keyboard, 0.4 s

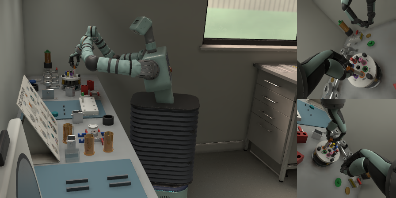R -456 508 2333, 0 100 0, -82 0 -58, 0, tips 14 34 104, 18 45 104, 4 44 104. L -468 544 2197, -2 100 1, 93 2 -36, 7, tips 13 -29 104, 20 -50 105, 5 -49 105. Base. Camera 713, 2 32 95, 100 -6 0

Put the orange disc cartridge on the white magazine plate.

L> q1 x1 thumb -1 11 3 index 1 -7 2 middle 0 -5 1
